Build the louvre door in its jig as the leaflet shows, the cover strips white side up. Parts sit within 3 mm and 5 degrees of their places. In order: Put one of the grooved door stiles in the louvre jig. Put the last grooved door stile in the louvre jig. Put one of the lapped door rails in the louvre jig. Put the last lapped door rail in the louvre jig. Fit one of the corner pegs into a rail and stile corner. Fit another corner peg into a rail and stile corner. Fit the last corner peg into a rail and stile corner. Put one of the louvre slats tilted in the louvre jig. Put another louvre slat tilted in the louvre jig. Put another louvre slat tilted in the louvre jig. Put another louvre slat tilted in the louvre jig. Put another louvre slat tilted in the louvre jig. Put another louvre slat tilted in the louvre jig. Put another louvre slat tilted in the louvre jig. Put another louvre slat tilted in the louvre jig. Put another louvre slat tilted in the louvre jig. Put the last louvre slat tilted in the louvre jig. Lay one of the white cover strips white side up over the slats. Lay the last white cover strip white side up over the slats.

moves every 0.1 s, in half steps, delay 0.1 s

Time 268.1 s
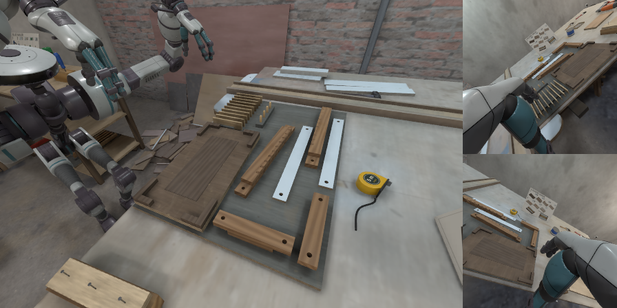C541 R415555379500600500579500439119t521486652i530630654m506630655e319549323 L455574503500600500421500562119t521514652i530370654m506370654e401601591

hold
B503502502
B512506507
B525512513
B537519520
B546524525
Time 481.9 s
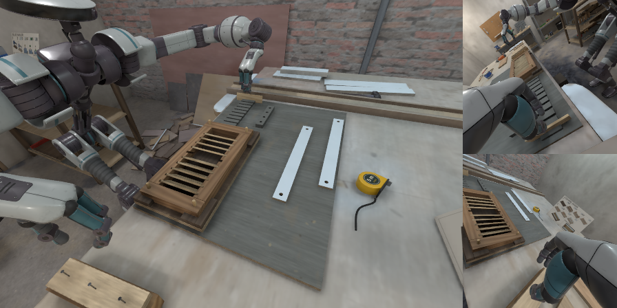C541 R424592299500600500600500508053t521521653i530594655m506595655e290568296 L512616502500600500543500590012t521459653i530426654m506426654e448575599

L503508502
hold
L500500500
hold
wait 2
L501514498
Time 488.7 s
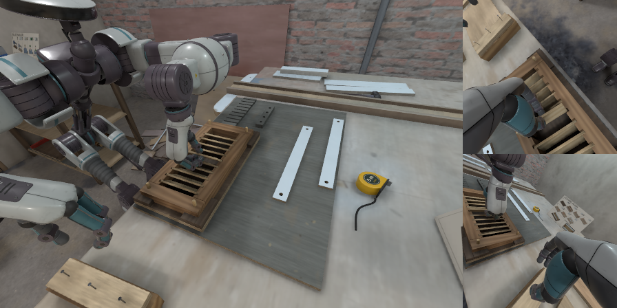C541 R425592299500600500600500508053t521521653i530594655m506595655e290568296 L465613378533579551535439571000t521451653i530431655m506431654e488565474

L498502506501498506500
L507506507501494510500
L511508509499494509500
L509508508498496506500t502483494i499512495m500506497
L504506505t500494498i500504498m500502499
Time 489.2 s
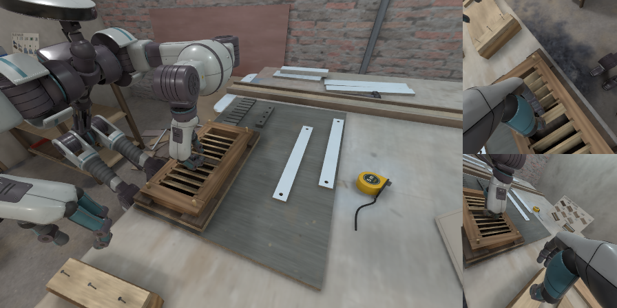C541 R425592299500600500600500508053t521521653i530594655m506595655e290568296 L466615380527581552536442573000t521452653i530431655m506431654e489567477

Lt500501500i501500500m500499500
Li501500500
L502500501t500501500i500499500m500499500
hold
Lt500503500i499497500m500497500
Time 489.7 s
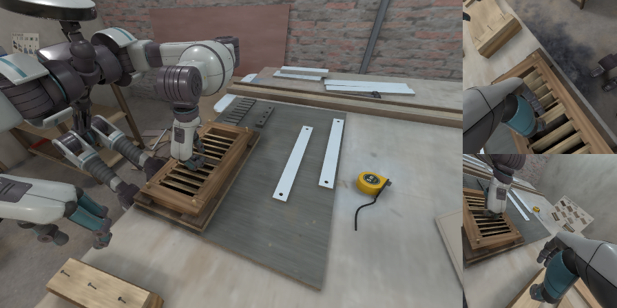C541 R425592299500600500600500508053t521521653i530594655m506595655e290568296 L466615380526581552536442573005t521454653i530428655m505429655e489568477

L500500500t500504500i500496500m500496500
Lt500503500
Li500499500m500499500
Li500501500
L497494493t500501500
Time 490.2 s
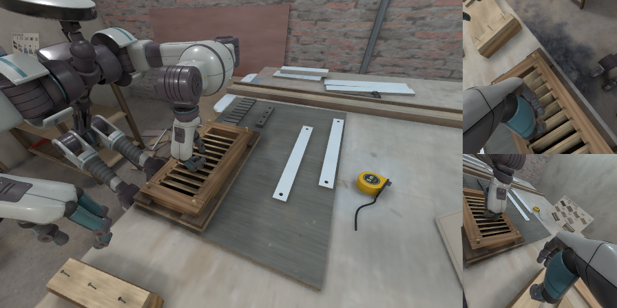C541 R425592299500600500600500508053t521521653i530594655m506595655e290568296 L466615380526581552536442573011t521457653i530425655m505425655e489568477

L493488486
L491488484
L493490486
hold
hold
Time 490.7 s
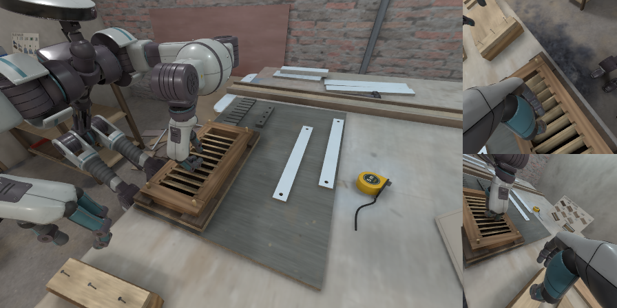C541 R424592299500600500600500508053t521521653i530594655m506595655e290568296 L465613377526581552536442573012t521458653i530426655m505425655e488566474

hold
hold
hold
L499492497
L498488496
L498490496
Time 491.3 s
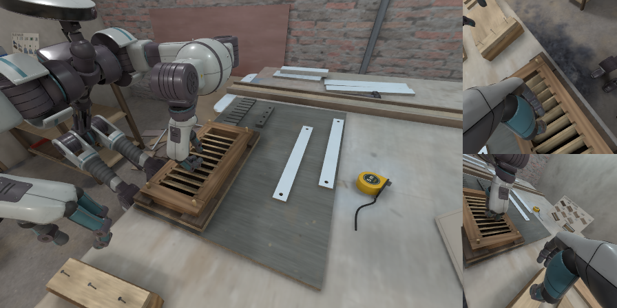C541 R425592299500600500600500508053t521521653i530594655m506595655e290568296 L465612377526581552536442573012t521458653i530426655m505425655e488566473

hold
hold
hold
Lt501502501i500497501m500501499
Lt500513503i499483503m501509493
Lt500532503i496464503m502521471
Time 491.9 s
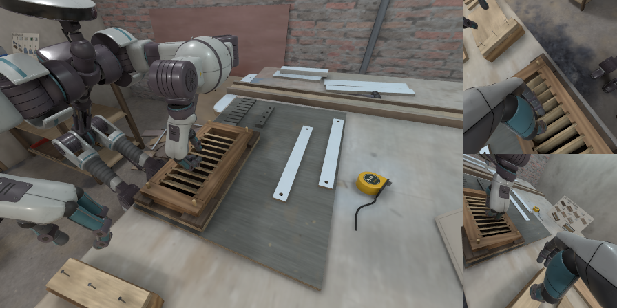C541 R425592299500600500600500508053t521521653i530594655m506595655e290568296 L465611377526581552536442573022t521466655i529414657m506432649e488566473

Lt500545499i494454498m502520451
Lt501540496i493464494m502507453
Lt500526496m501500473
Lt500512497i496484495
Li497482494m500500495
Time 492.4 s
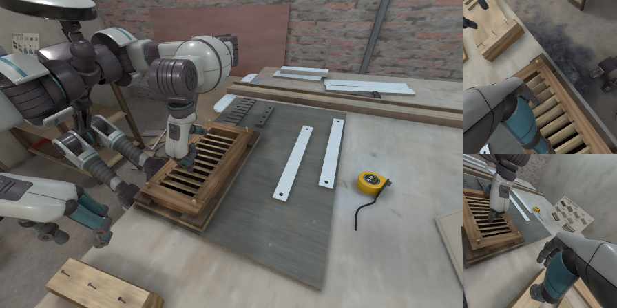C541 R425592299500600500600500508053t521521653i530594655m506595655e290568296 L465610377526581552537442573078t521513652i523383657m508446596e488565473

Li497481493
L505492496497496501500t500493501i497494497
L516470498496492499500t500489502i498499498e502478511
L538462501492486497500t500487501i499505499e504472522
L569478512489474495500t500489500i500506498
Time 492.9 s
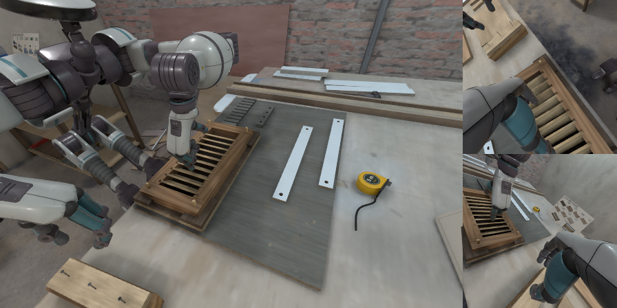C541 R424593299500600500600500508053t521521653i530594655m506595655e290568296 L468605377524582551532443576068t521503653i521384656m508446593e489562476

L590502520486466496500t500489500i500504498
L599514521486464496500t500490500i500504499
L599516518484466494500t500491498i500507500e511510555
L596516518484466494500t501490491i500510496e509510554
L596514518484466494500t502489485i501510490e507512550
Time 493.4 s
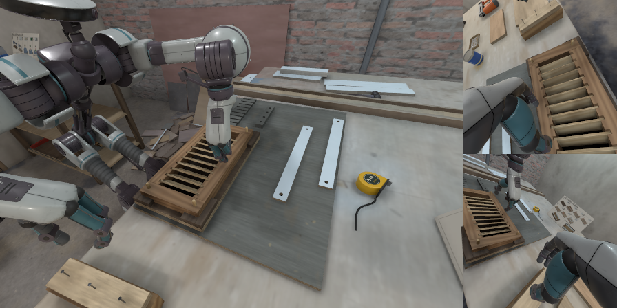C541 R425592299500600500600500508053t521521653i530594655m506595655e290568296 L496608382510589545500455589041t522484648i521398652m508446593e492565490

L598514520483466493500t502490483i502509486e505514549
L596514521484466492500t501495490i501503492e504514544
L596516521486464493500t501498495i502503492e503514543
L596516518484464494500t500498498i500500502e503514536
L596516518483466493500t500495498i500503502m500500498e502514533
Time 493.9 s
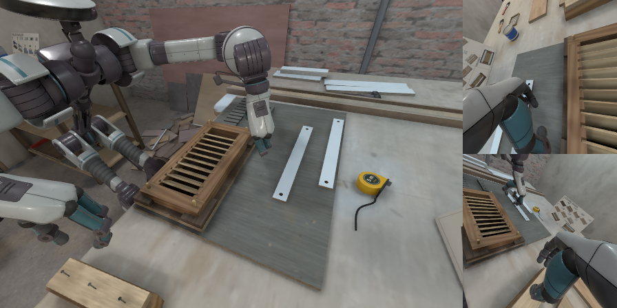C541 R425592299500600500600500508053t521521653i530594655m506595655e290568296 L519612387502594535471467590030t524476634i524405639m508446593e493568501

L595516520484466492500t500500499i501502495m500500501e500514532
L595514520486466493500t500498502i501505497m500500499e499514526
L595516520486464493500t500494501i501509497m500500496e501514517
L596518518484464492500t500502500i500499499m500500501e501514517
L594516517484466492500t500501500i500499499m500500501
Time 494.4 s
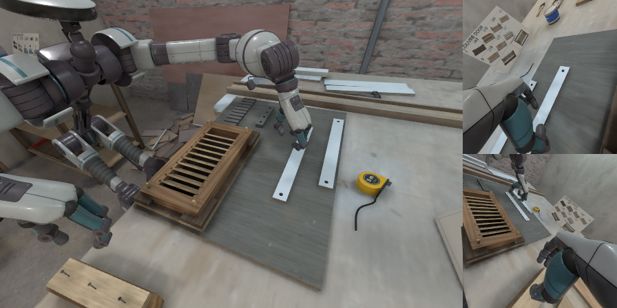C541 R425592299500600500600500508053t521521653i530594655m506595655e290568296 L545616392498598522441481579021t524471634i525413637m508446590e493572507

L595516520486466493500t500502499i500498498m500500503
L595514520486464493500t500503499i500498498
L593516519484464492500
L591516518484466492500e499510497
L590516517486466493500i500499500e498504492
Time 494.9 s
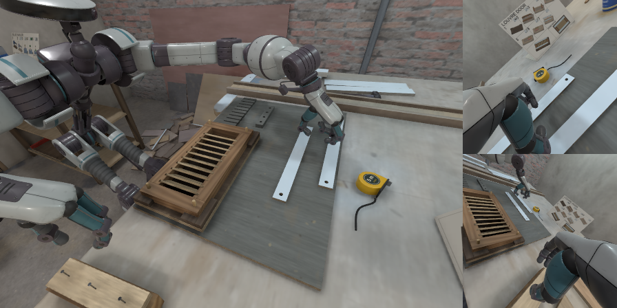C541 R425592299500600500600500508053t521521653i530594655m506595655e290568296 L570620397498600507418494557029t524476633i525408635m508446593e493576507

L578518513487472494500
L550530507492482494500
L527530503496490495500
L509518501498496496500
hold
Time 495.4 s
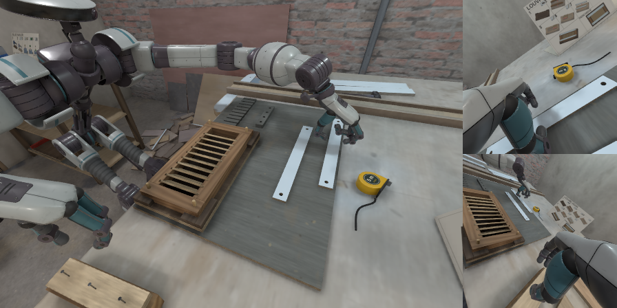C541 R425592299500600500600500508053t521521653i530594655m506595655e290568296 L583626399500600500410500544029t524476633i525408635m508446593e493579504

hold
hold
hold
L501520498
L499538497
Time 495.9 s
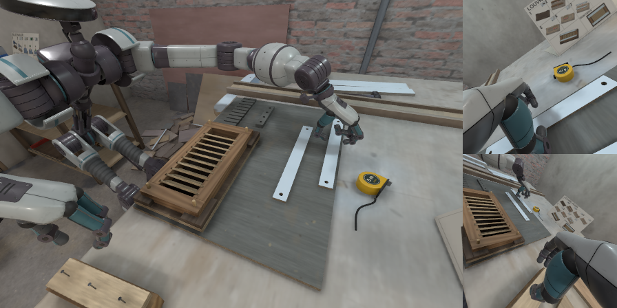C541 R424592299500600500600500508053t521521653i530594655m506595655e290568296 L583627399501600500410500544029t524476633i525408635m508446593e492579504

L496540499500498500500
L492526502
L492516504
L493510503
L494506501
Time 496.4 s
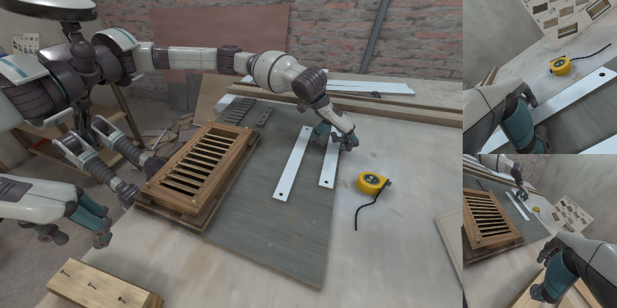C541 R425592299500600500600500508053t521521653i530594655m506595655e290568296 L581634399501600500410501543029t524476633i525407635m508446593e492583506

hold
hold
Lt500498500
Lt500495500
hold
Lt500496500
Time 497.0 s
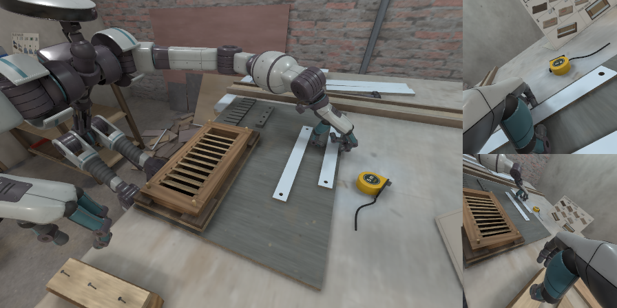C541 R425592299500600500600500508053t521521653i530594655m506595655e290568296 L581634399501600500410501543025t524472633i525407635m508446593e492583506

Lt500497500
hold
Lt500498500
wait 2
Lt500499500
Lt500499500
Lt500499500
Lt500499500
Lt500499500
Lt500499500
hold
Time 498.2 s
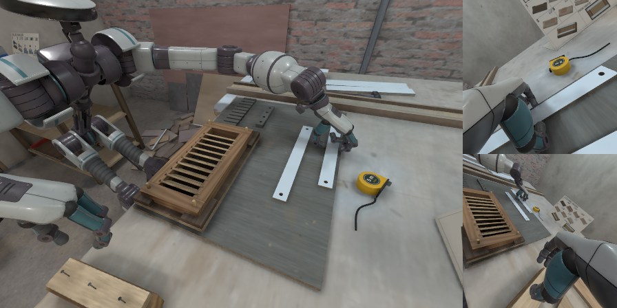C541 R425592299500600500600500508053t521521653i530594655m506595655e290568296 L581634399501600500410501543020t524467633i525407635m508446593e492583506

hold
Lt500499500
Lt500499499i501505499m500500499
Lt501492497i502512497m500500496
Lt501485494i503519494
Lt502482493i503518493m500500496
Lt502480492i503519493m500500496
Lm500500496
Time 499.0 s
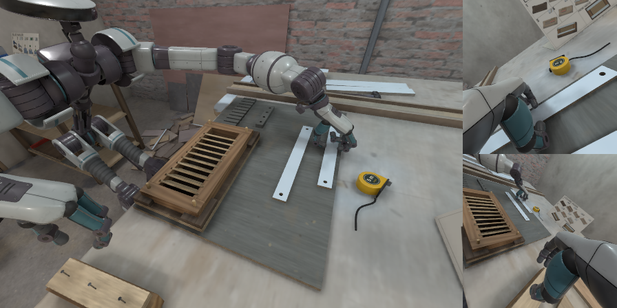C541 R425592299500600500600500508053t521521653i530594655m506595655e290568296 L581634399501600500410500543017t525466633i525411634m508446588e492583506

Lm500500496
Li503520492m500500496
hold
L500498500m500500496
L498472499
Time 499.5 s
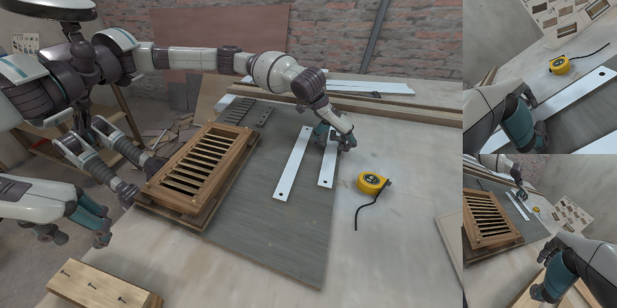C541 R424592299500600500600500508053t521521653i530594655m506595655e290568296 L581634399501600500410500543017t525466633i525411634m508446582e492583506

L489444498e503470507
L457434488m500499498e501464520
L421446481e501476524
L401462475500500500500e499486526
L394476475499500502500e500492522
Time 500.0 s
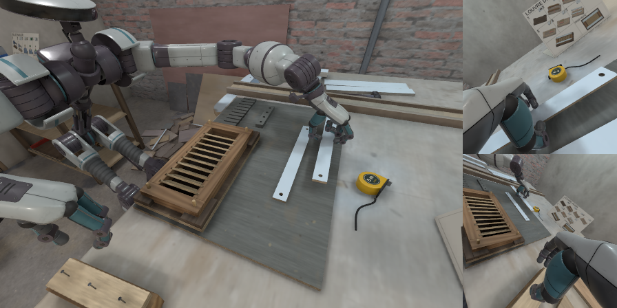C541 R424592299500600500600500508053t521521653i530594655m506595655e290568296 L569621396501600500410501543017t525466634i525412634m508445578e492577511

L392484474e499494519
L392482474e499492512
L391482473e499492504
L389480471501500503500e501490496
L389482471e501492491
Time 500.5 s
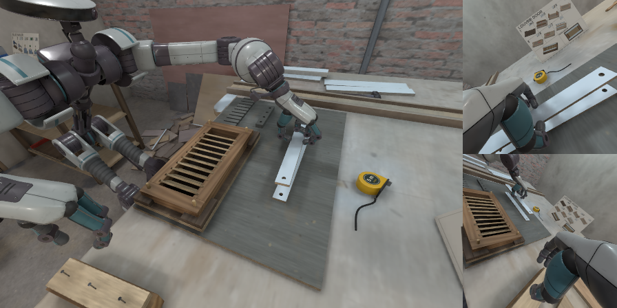C541 R425592299500600500600500508053t521521653i530594655m506595655e290568296 L540616389501600499410502543017t525466634i525412634m508445578e492575514

L391482473501500503500e501492484
L392480471e501490477
L391480473501502503500e501490469
L391482473e501490469
L391482473499500502500e500488464
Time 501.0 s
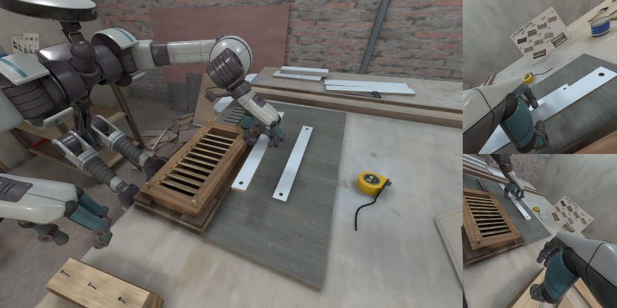C541 R425592299500600500600500508053t521521653i530594655m506595655e290568296 L511611382500600498410501543017t525466634i525412634m508445578e493573508

L394482472e500488457
L401488475e500492454
L430510482501500503500e499502466
L463526490
L488526497
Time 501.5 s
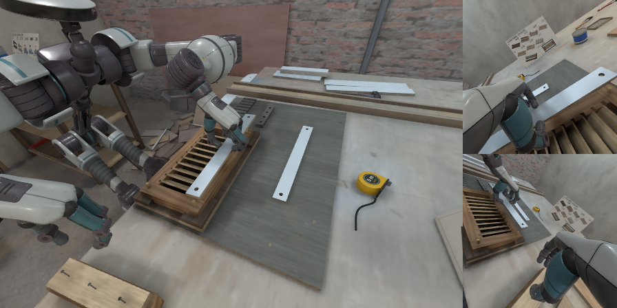C541 R424592299500600500600500508053t521521653i530594655m506595655e290568296 L487610376500600497410501543017t525466634i525412634m508445578e493572499

hold
hold
hold
hold
hold
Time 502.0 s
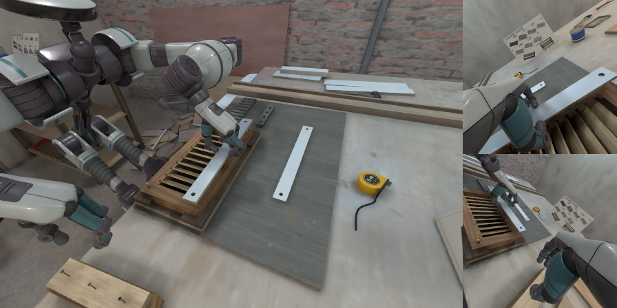C541 R425592299500600500600500508053t521521653i530594655m506595655e290568296 L486612376499600497410501543017t525466634i525412634m508445578e493573499

hold
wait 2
L500512500502502504500
L500524500506504506500
L500524500504504505500t501480490i503519493
L498518499
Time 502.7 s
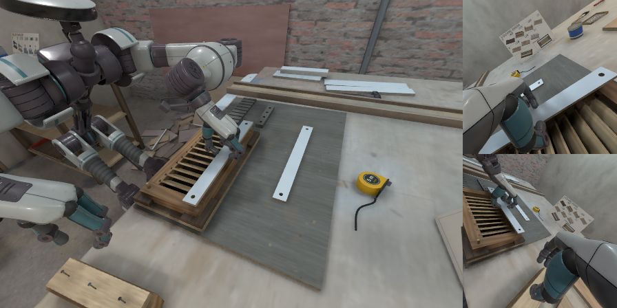C541 R425592299500600500600500508053t521521653i530594655m506595655e290568296 L486616376496600500411497545017t525466634i525412634m508445578e493575499

L499514502
L499514502
L500518500
L501520498
L500518500502500501500
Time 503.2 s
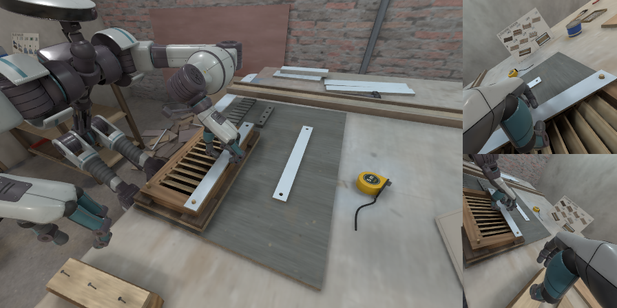C541 R424592299500600500600500508053t521521653i530594655m506595655e290568296 L486619376497600499411497545017t524466633i525411634m508445578e492577499

L500518500
hold
hold
hold
hold
L500512500
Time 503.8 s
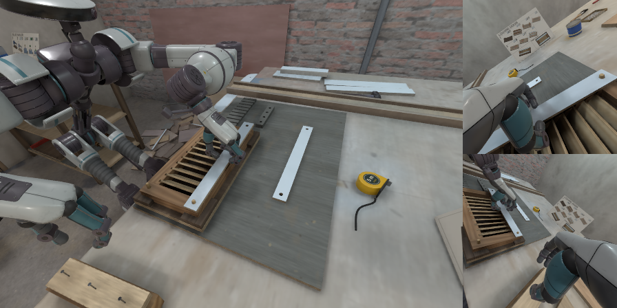C541 R424592299500600500600500508053t521521653i530594655m506595655e290568296 L486619376496600500411497545017t524466632i525412634m508445578e492577499

L500506500
L499506502e501496503
Le501496503
L496506502
hold
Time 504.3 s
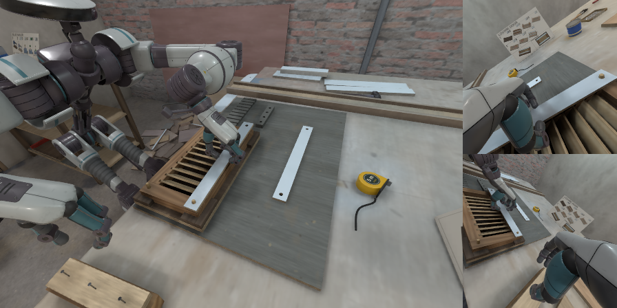C541 R424592299500600500600500508053t521521653i530594655m506595655e290568296 L486619376496600500411497545017t525466633i525411634m508445578e493577499

hold
hold
hold
hold
L500500500
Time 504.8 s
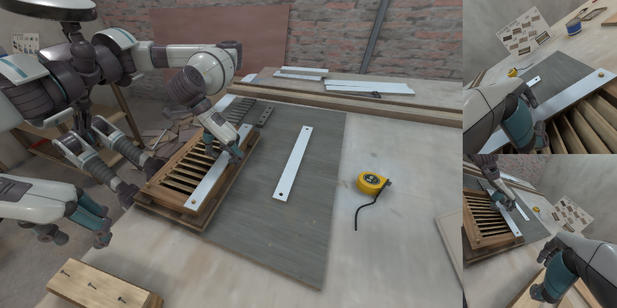C541 R425592299500600500600500508053t521521653i530594655m506595655e290568296 L486620376496600500411496545017t525466633i525411635m508445578e492577499

L500502500
L501508498
L503508499
hold
L500502500
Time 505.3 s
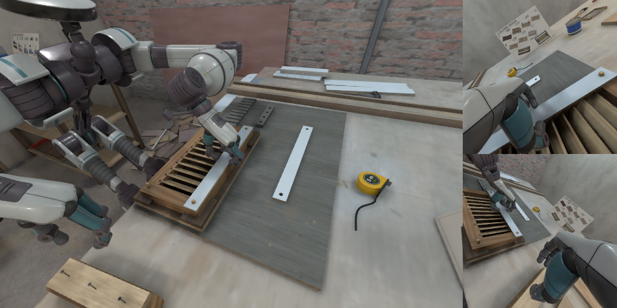C541 R425592299500600500600500508053t521521653i530594655m506595655e290568296 L486621376496600500411496545017t525466633i525411635m508445578e492578499

hold
hold
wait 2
Lt501489496i502511497
Lt500499500i500501500
Lt500501500i500499500
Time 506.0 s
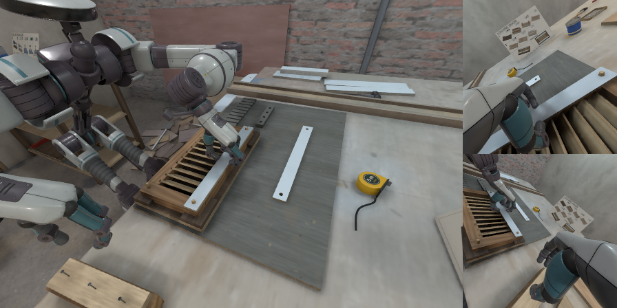C541 R425592299500600500600500508053t521521653i530594655m506595655e290568296 L486621376496600500411496545017t525466633i525411635m508445578e492578499

hold
Lt500501500i500499500
Lt500502500i500499500
Lt500506502i499496503
Lt500505500i499496504
Li499497502m500500502
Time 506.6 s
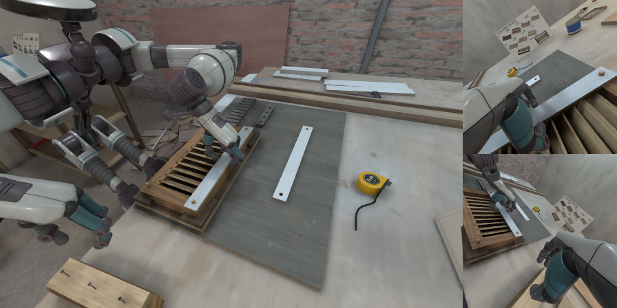C541 R425592299500600500600500508053t521521653i530594655m506595655e290568296 L486622376496600500411496545026t524472634i524406638m508445578e492578499

Lt500503499i500501499m500501507
L502486501t500503500i501502497m500500507
L509460501t500503500m500500507
L530452506m500500507
L568476514m500501506e501482527
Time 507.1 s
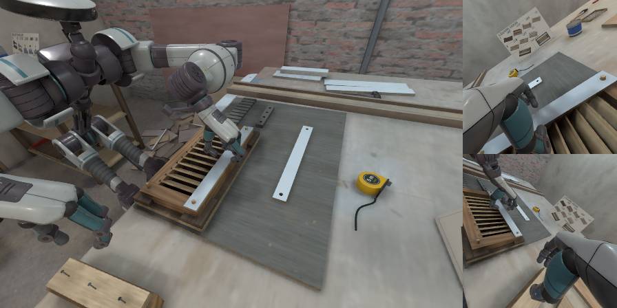C541 R424592299500600500600500508053t521521653i530594655m506595655e290568296 L489615376496600500411496545028t524475633i525408635m508445588e493575500

L596502521499500497500t500501500m500500504e501494542
L610512523m500500502e500504539
L610516523499500497500e500510536
L608516522m500500501e499510526
L607516524499500497500e499508523
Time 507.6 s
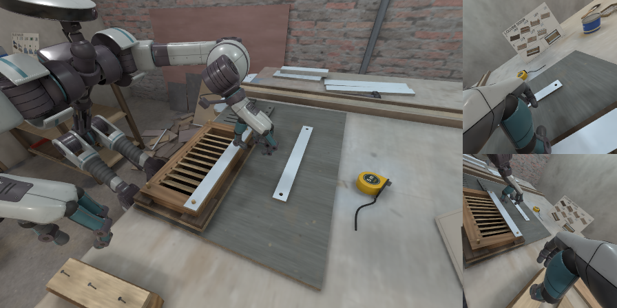C541 R425592299500600500600500508053t521521653i530594655m506595655e290568296 L519618383497600501411497545029t524476633i525408635m508446593e493575509

L607516524498500496500e499508523
L608516522499500494500e499508516
L604516521e499510509
L587518517e498512506
L557528512498500496500e499514504
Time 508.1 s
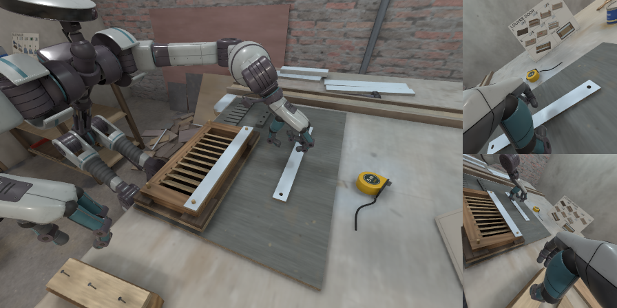C541 R425592299500600500600500508053t521521653i530594655m506595655e290568296 L544621388499600501411499545029t524476633i525408635m508446593e492577511

L530530506
L511518502
hold
hold
hold
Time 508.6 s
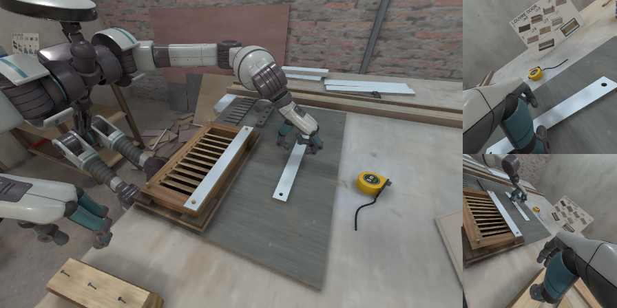C541 R425592299500600500600500508053t521521653i530594655m506595655e290568296 L547625389500600500411500545029t524476633i525408635m508446593e492579512

hold
L500522500
L500544500500498500500
L502548501
L500534500
